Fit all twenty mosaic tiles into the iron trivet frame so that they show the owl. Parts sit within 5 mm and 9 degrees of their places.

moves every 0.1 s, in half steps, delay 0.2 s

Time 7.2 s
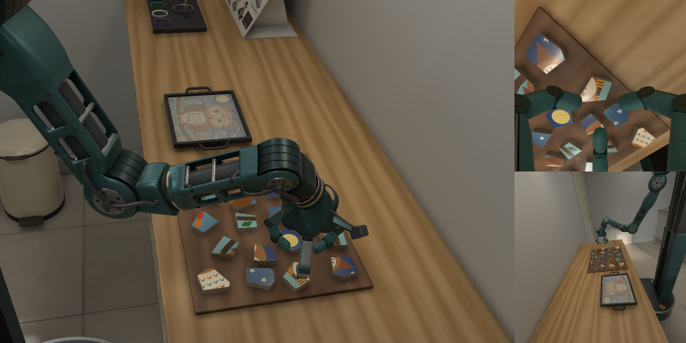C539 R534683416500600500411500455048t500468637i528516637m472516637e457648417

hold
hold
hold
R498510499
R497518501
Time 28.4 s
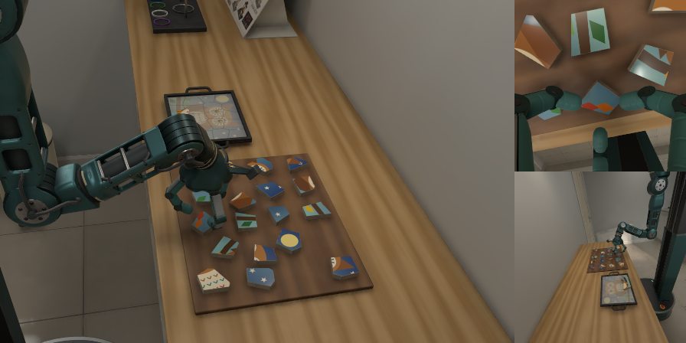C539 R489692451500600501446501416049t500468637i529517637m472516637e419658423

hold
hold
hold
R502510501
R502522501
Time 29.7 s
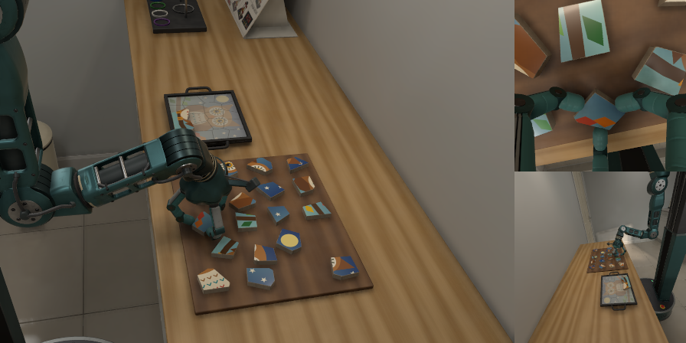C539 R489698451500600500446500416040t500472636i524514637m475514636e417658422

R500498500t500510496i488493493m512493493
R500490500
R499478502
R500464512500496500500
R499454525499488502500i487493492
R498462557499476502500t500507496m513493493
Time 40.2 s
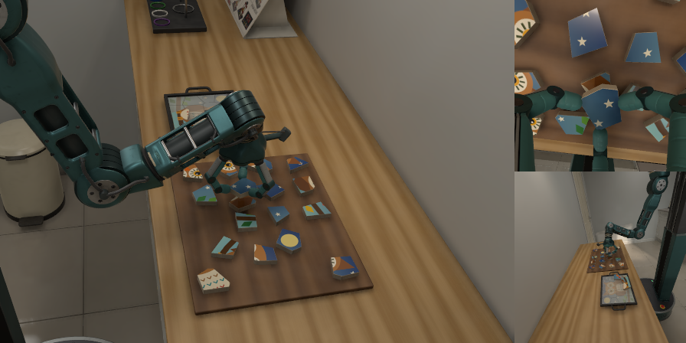C539 R505687471500600499495499400046t500468638i527516637m474515637e445653431

R477502619502450501500
R477504619502450501500i490493495m509494496
R476504621503452499500i490493495m509494496
R475506618503454499500i490493495m509494496
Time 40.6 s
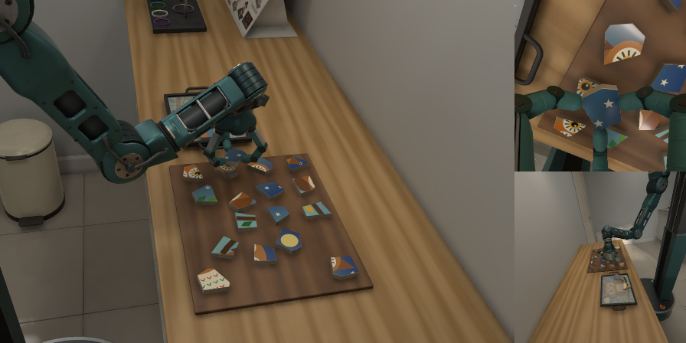C539 R499687499500600499538499407046t500468638i527516637m474515637e453646447

R477508615502456501500i490492495m509494496
R479508600502464501500i490492495m509494496
R484506579503472499500i490492495m509494496
R489508552501482498500i490492495m509494496
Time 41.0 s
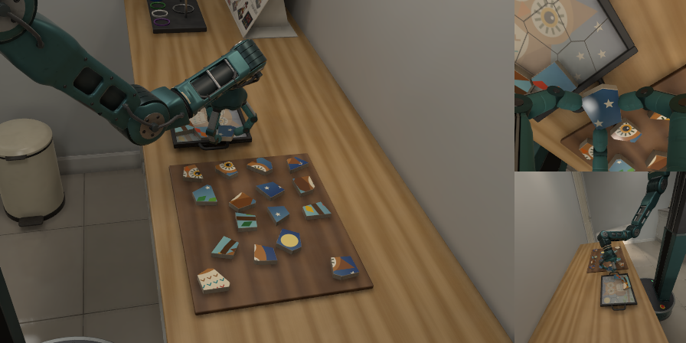C539 R494689521500600499563500422046t500468638i527516637m474515637e457639459

R493508531500490500500i490492495m509494496
R497510512502494501500i490492494m509494496
R501510503i490492494m509494496
R501510498t500509495i490492494m509494496
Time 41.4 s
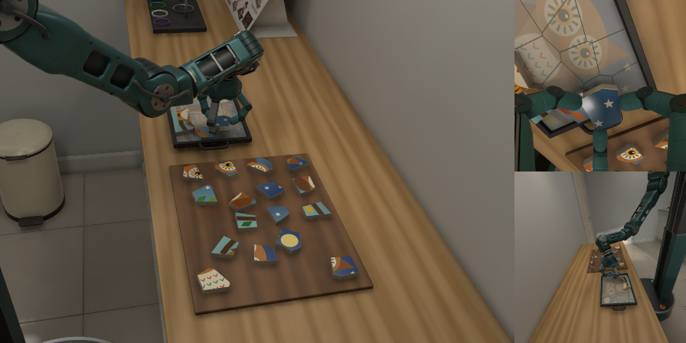C539 R491691531500600499572500430046t500468638i527516637m474515637e460631469

Ri490492494m509494496
R500502500i490492494m509494496
Ri490492494m509494496
Ri490492494m509494496
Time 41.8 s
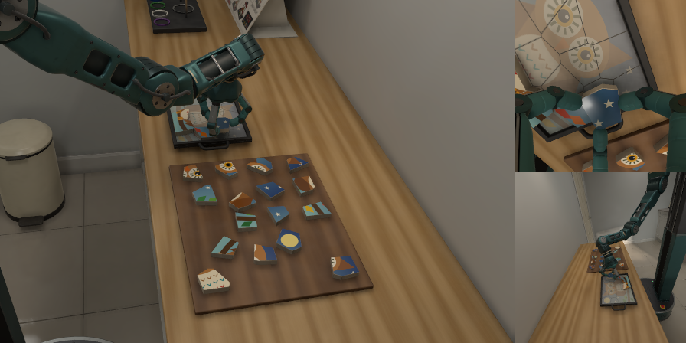C539 R492692531500600500572500431046t500468638i527516637m474515637e460630470

Ri490492494m509494496
Ri490492494m509494496
R501504498i490492494m509494496
R501508498i490492494m509494496
R501510498i490492494m508494496
R500510500i490492494m508494496
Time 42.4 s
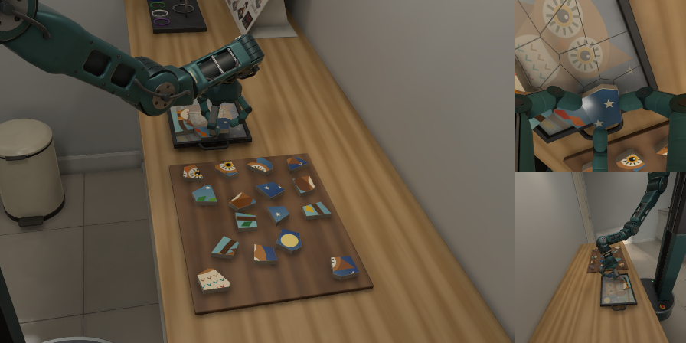C539 R492693531500600500572500431046t500468637i527516637m474515637e461630470

R498508499i490491494m508494496
R498506499i491491494m508494496
Ri491491494m508493496
R498502499t500507496i493493496m506495497
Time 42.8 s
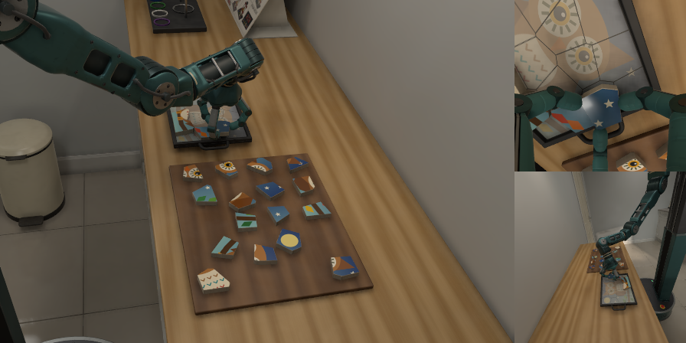C539 R492695531500600500572500431046t500468637i527516637m473515637e461630470

Rt500502499i497498499m502498499
Rt500499501i501500500m499500500
R500500500t500498502i501501500
Rt500499503i502501501m498501500
Rt500499502i501501500
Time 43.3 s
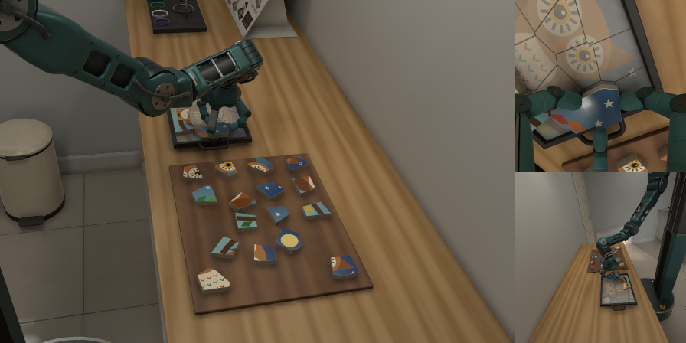C539 R491695531500600500572500431048t500468638i528516638m472516637e460630469

hold
hold
R500494500t500498501
R499482497
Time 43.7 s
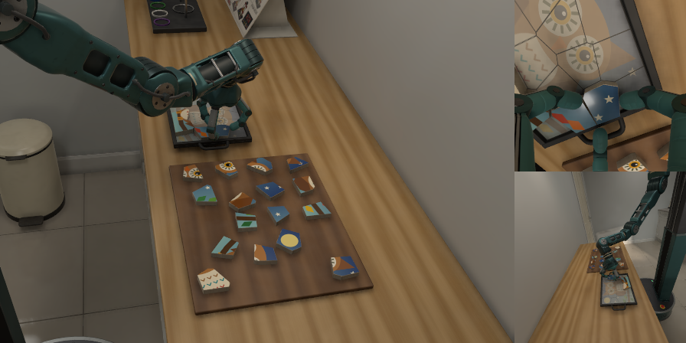C539 R491695531500600501572501431050t500468639i529517638m471517637e461630469

R501472491498506499500i501501502m499501502
R505470480500514500500t500502497i498499499m502499499
R512476458500528500500t500503497i496498498m504498498
R516484435500542500500t500502497i498499498m502499498
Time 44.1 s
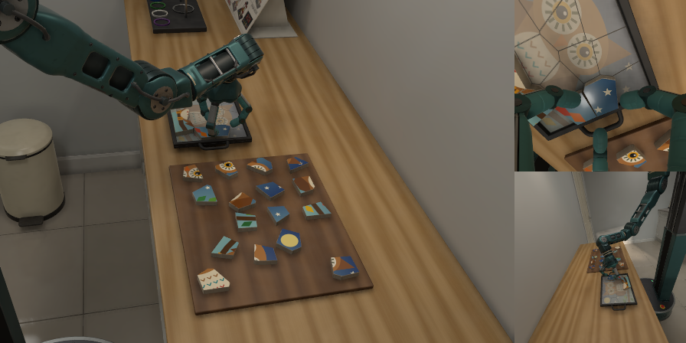C539 R492690529500600500569500427051t500466640i530517639m470517638e459633467

R520488414500558500500t500502499i497498499m503498499
R524490400500568500500t500505497i493496497m507496497
R526492392500576500500t500499501i499499500m501500500
R527496390500580500500t500499500i502501500m498501500
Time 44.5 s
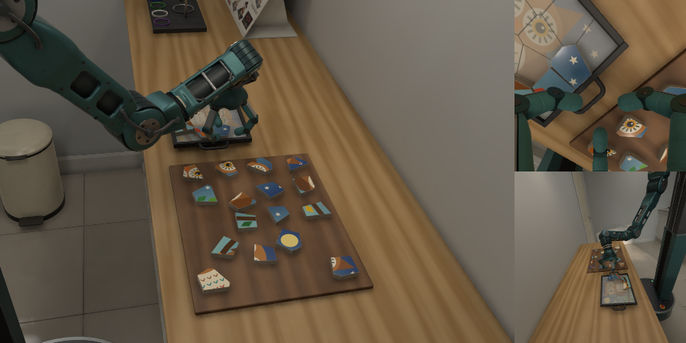C539 R496687512500600501536500407042t500470636i525515636m475514636e454644453

R527502390497582501500t500497501m496502502
R527506390497582501500
R525510393498580499500
R522514401498576499500
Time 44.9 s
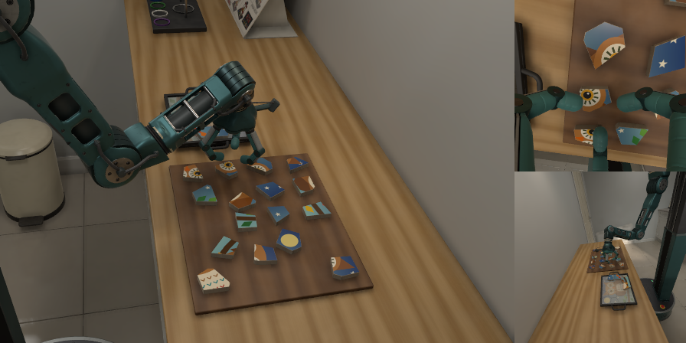C539 R502687488500600500477500403045t500469637i527515636m474515636e445652439

R519516418498564499500
R517516438498548499500
R510518464498528499500
R504518486498512499500
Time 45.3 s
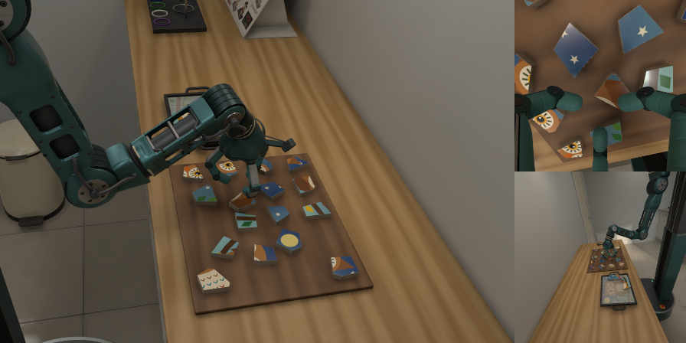C539 R507690471500600501435501424046t500469637i527516636m473515637e439655432

R501516498
R500510500
hold
hold
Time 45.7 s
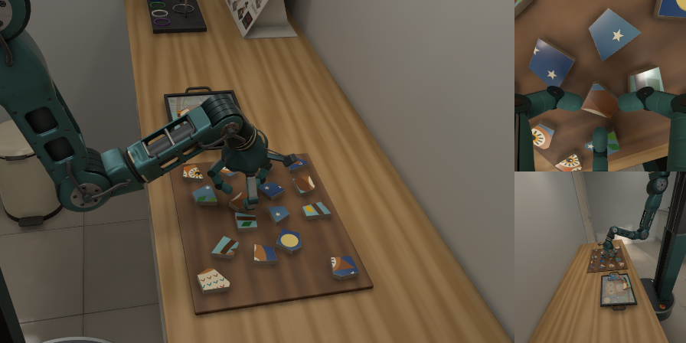C539 R507693469500600500431500428046t500469637i527516636m473515637e437655431

hold
R499510502
R499520502t500502500i499499500m501499500
R498522499t500501500i498499500m503499499
R500518500t500503499i495497498m506497497
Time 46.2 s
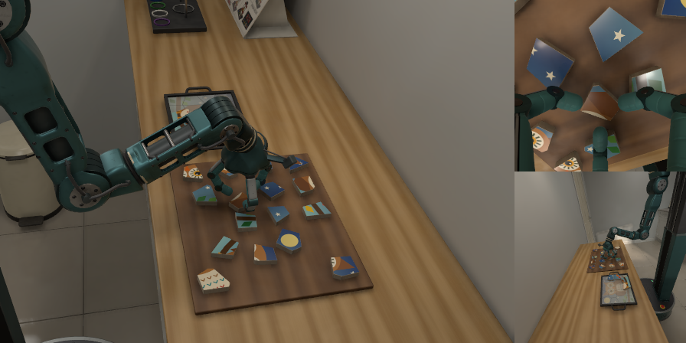C539 R507695469500600500431500428045t500469637i527516636m473515637e437655431

R500512500t500503500i497498500m504498500
R500506500t500505500i496498501m504498501
Rt500504500i501501501m499501501
Rt500501500
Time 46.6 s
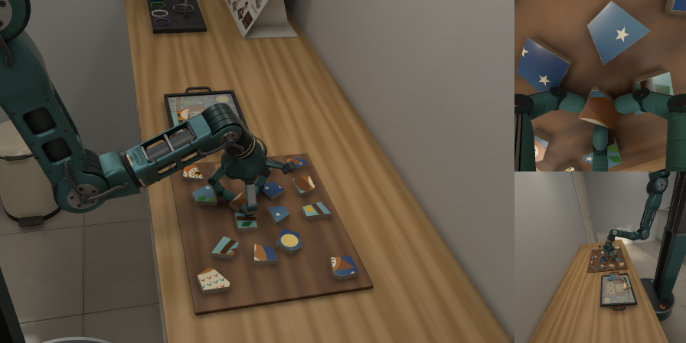C539 R507698469501600500431500428037t500473636i524514636m477513636e436655430

Rt500501499i496498498m505497498
Ri495497498m505497498
Rt500502499m505497498
R500502500i494497498m506497498
R500496500t500503498i494496497m506496497
R500486500t500503498i493496497m507496496
R501470505497494498500t500504498i492495496m508495495
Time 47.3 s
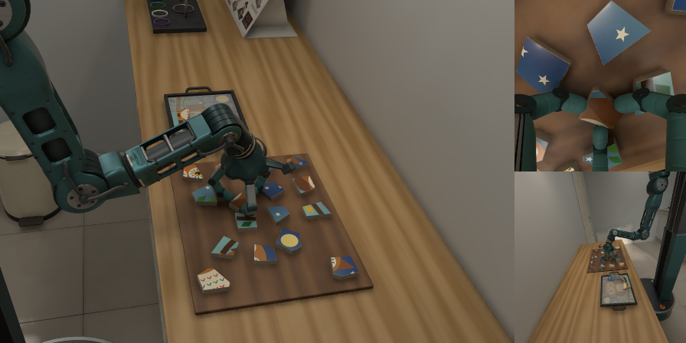C539 R507698469501600500431500428036t500474636i524514636m478513636e436655430

R502454513490484494500
R505450526478466487500i491494495m509495495
R506458544464446478500t500505498i490494494m510494494
R506470555453428476500i489494494
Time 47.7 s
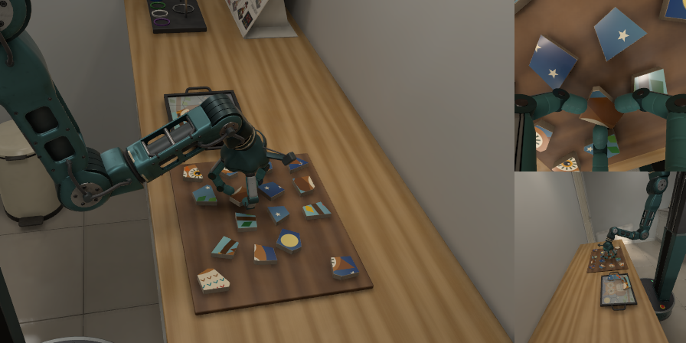C539 R507692470502600497435499424036t500474636i524514636m478513637e438655432

R505474561447418475500t500506497i488493493m511493493
R502476562446412477500m512493493
R500478561449410481500
R497482559451408484500m512493492
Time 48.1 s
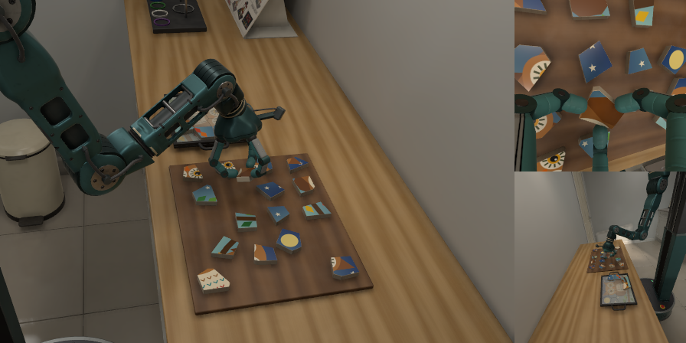C539 R509685480527592473476479405036t500474636i524514636m478513637e441653440

R495484555453406488500
R493488554455404489500
R493490554457402490500
R490492550461402491500
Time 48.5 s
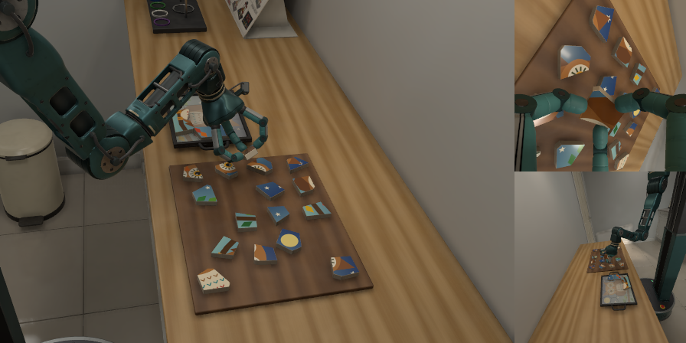C539 R509680494562574474538442428036t500474636i524514636m478513637e440650449

R489494549463400492500
R488496547465400493500
R488496547467400492500
R485498547470398491500
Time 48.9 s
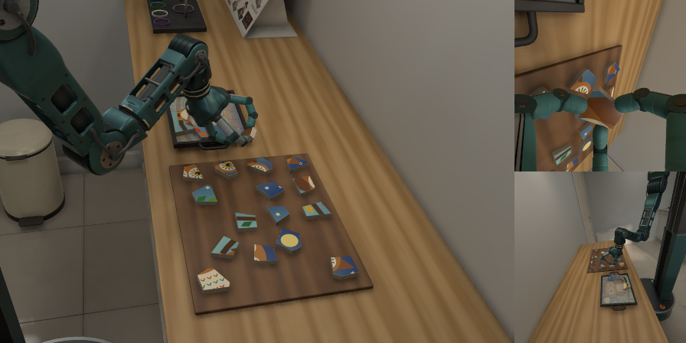C539 R507678505576565505565425487036t500474636i524514636m478513637e438651450

R486498546472398492500
R485500545475398492500
R484500542477400488500
R481502540476400485500
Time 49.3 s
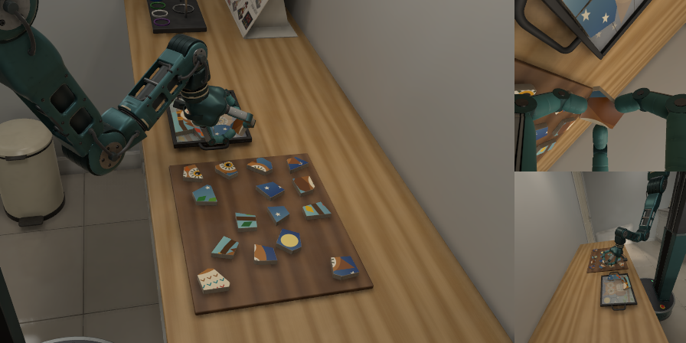C539 R504678516561566544546425547036t500474636i524514636m478513637e440650450

R479502539478398482500
R479502539477398479500
R477506538476398478500
R475506537475398476500
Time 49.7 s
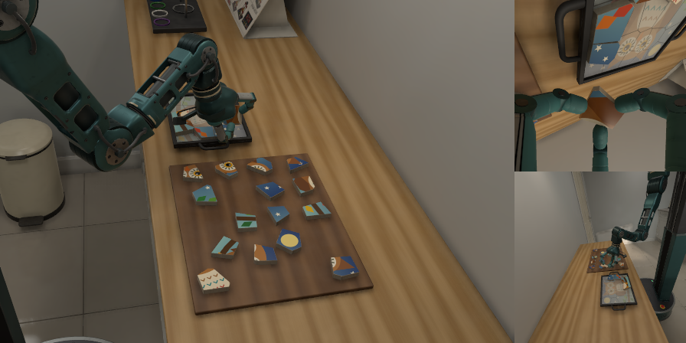C539 R499679525527570566490434574036t500474636i524514636m478513637e443648452

R472508534474398473500
R470512533473402467500
R470514531470404465500
R466516529466406463500
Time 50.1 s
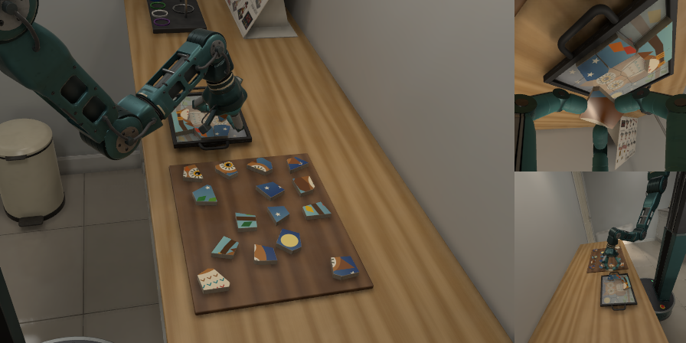C539 R493680532493580559429454554036t500474636i524514636m478513637e446645459

R466518526463408461500
R467522524462414463500
R467524520460424466500
R472522516466438472500
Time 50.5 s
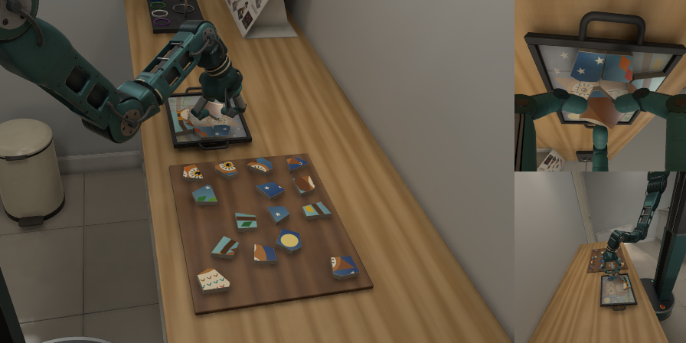C539 R485685538486595528401485501036t500474636i524514636m478513637e443641467

R480520509473456479500
R488516504482474487500
R495516501
R498512499500496500500
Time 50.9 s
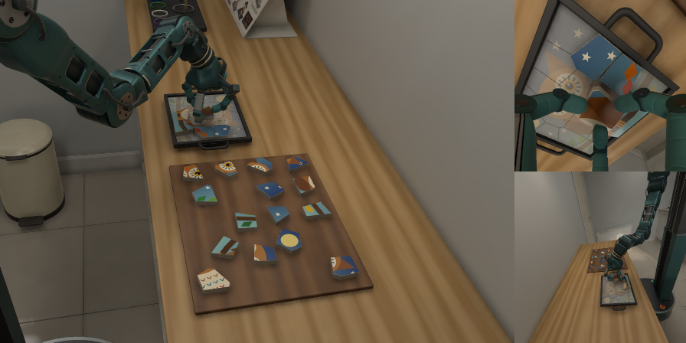C539 R481690540499600502407500462036t500474636i524514636m478513637e439639472

R501506498
R501504498
hold
hold
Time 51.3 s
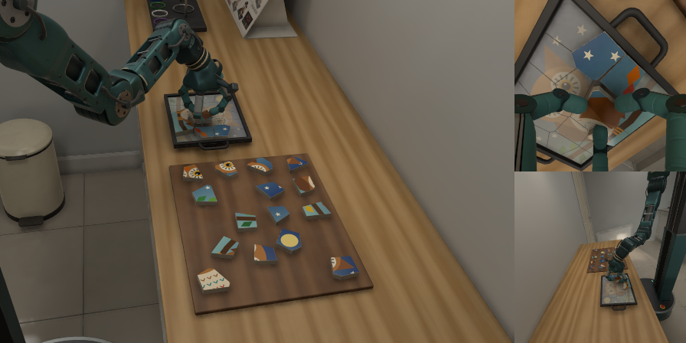C539 R480692540500600500409500459036t500474636i524514636m478513637e439639472

hold
R500502500t500505498i487492492m513493491
R499506502498502499500
R499510502
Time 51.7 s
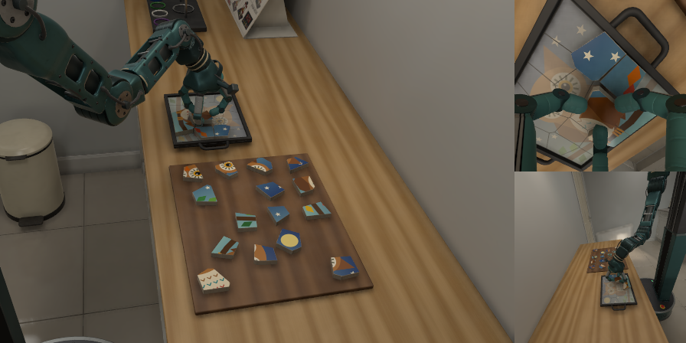C539 R480692540500600500409500459036t500474636i524514636m478513636e439639472

R500512500
R501512498
R501508498
R501504498
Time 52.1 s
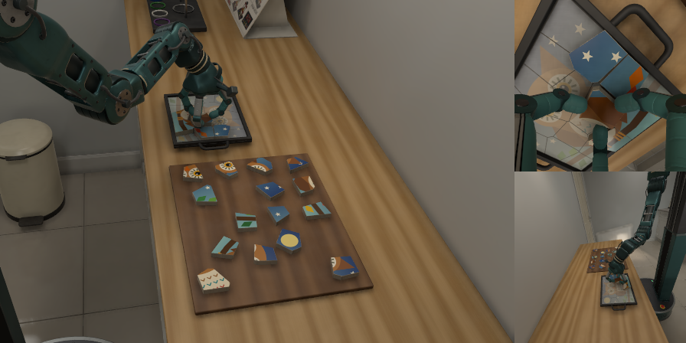C539 R480695540500600500408500460036t500474636i524514636m478513636e439639472

R501504498t500504498i490494494m510494493
Rt500501499i496498498m504498498
Rt500499500i501500500m499500500
Rt500498500i501501500m499501500
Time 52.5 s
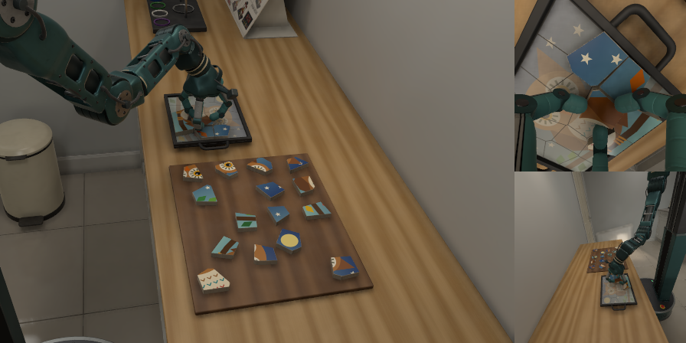C539 R480696540500600500408500460036t500474636i524514636m478513636e439639472

Rt500497500i502501500m498501500
Rt500495500i504502500m495503500
Ri502501500m496502500
hold
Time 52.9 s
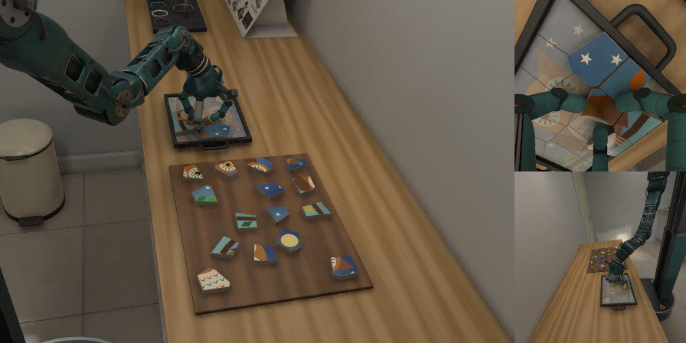C539 R480696540500600500408500460041t500471636i526515636m476514637e439639472

hold
hold
R500490500
R502478497
R509470485502506501500
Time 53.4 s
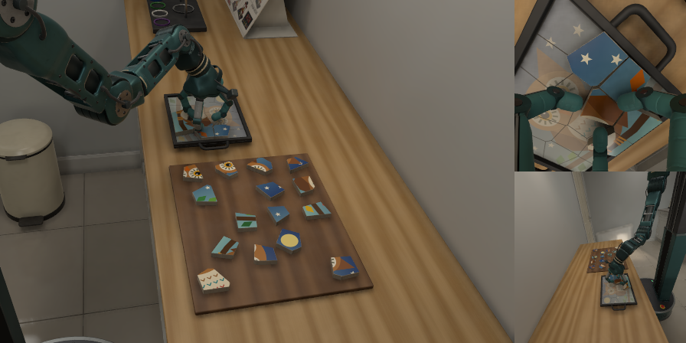C539 R480695540500600500408500460045t500469636i527515636m473516637e439639472

R522470467500514500500t500499500i501501500m499501500
R540474442500526500500
R555480421500534500500
R566488407500540500500
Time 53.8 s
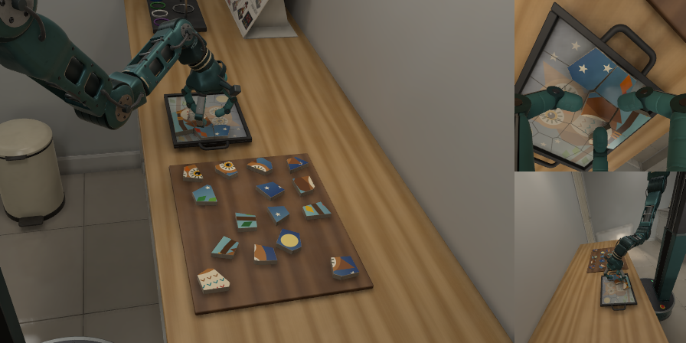C539 R485689533500600500405500470047t500468636i527516637m472516637e440641469

R569490402500544500500
R570494400497546501500
R570498400497546501500
R570504400498548499500
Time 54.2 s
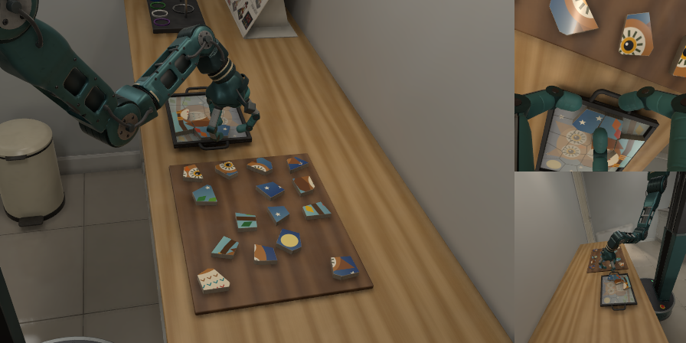C539 R500687513500600501400500501048t500468636i528516637m472516637e445644460

R570508400500548500500
R567510405500544500500
R560514413498542499500
R551514428498536499500
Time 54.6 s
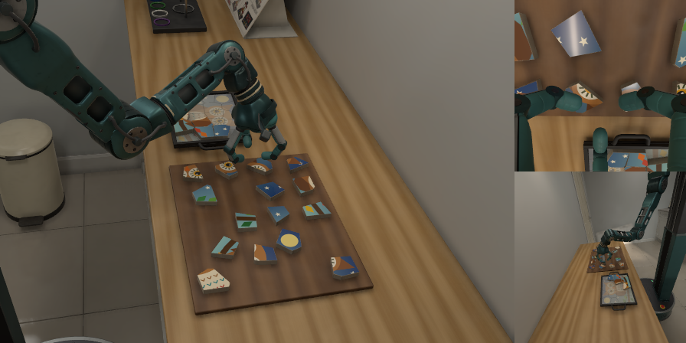C539 R515688492499600501406499534048t500468636i528516637m472516637e451645454

R540514445498526499500
R523516470498514499500
R507518488
R499514497
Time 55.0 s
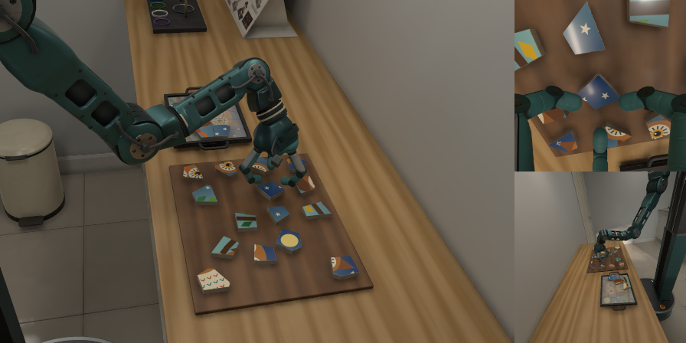C539 R523691480500600500415500552048t500468636i528516637m472516637e456644451

R498510499500500500500
hold
hold
hold
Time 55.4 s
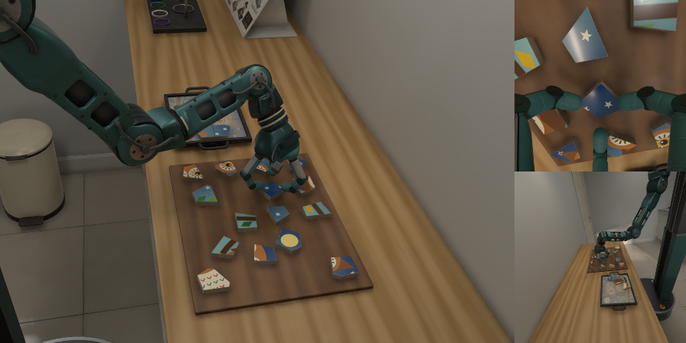C539 R523694480500600500415500553048t500468636i528516637m472516637e456644450

R500510500
R499520502
R500522500
R500518500t500502501i497499500m502499500
R500512500t500504501i496497500m504498500
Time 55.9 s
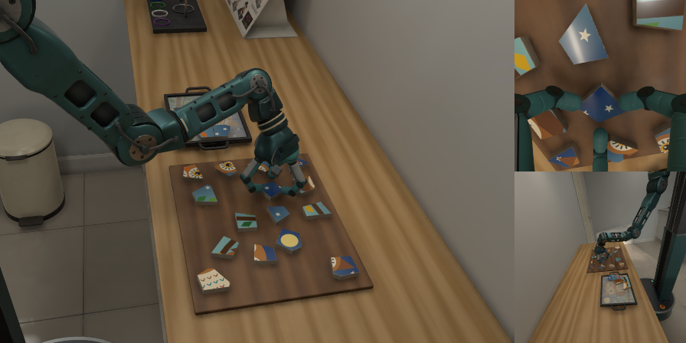C539 R523697480500600500415500553048t500468636i528516637m472516637e456644450

R500506500t500504500
R500502500t500505500i498499500m505497500
Rt500503498i497498498m503498498
Rt500506497i492496496m507496496
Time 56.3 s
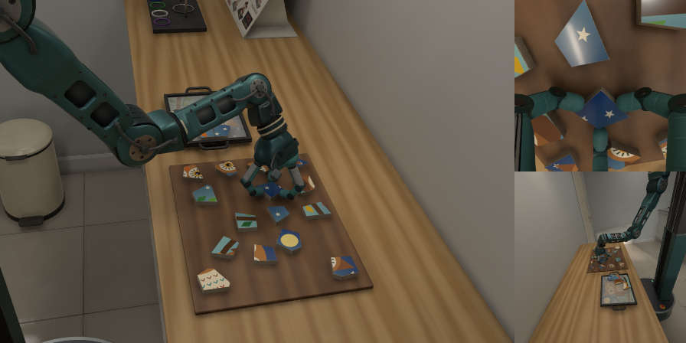C539 R523698480500600500415500553042t500471637i525515637m475515637e455644450

Rt500509495i488493493m511494493
Rm511493493
hold
R500494500
R500484500
R498468508500496500500
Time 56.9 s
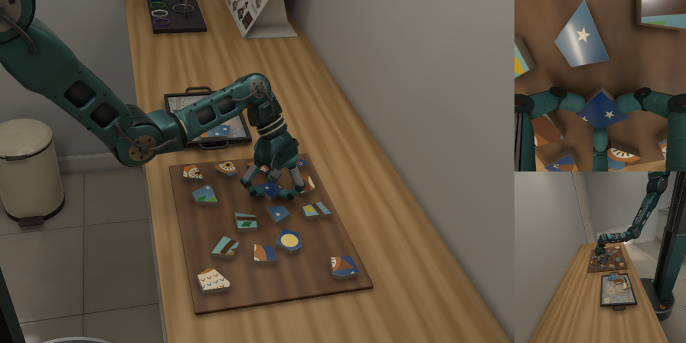C539 R523698480500600500415500553041t500471637i525514636m475514636e455644450

R493454519500488500500
R485454545500474500500
R471466574500456500500
R463478599500442500500
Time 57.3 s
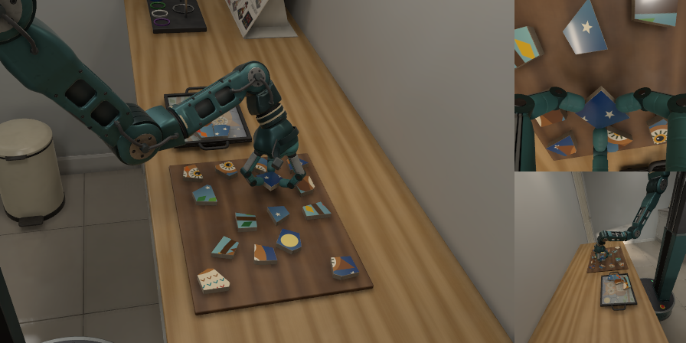C539 R522690485500600500410500544041t500471637i525514636m475514636e455644452

R460486612500434500500
R458492615500434500500
R457498617502434501500
R458506612502436501500
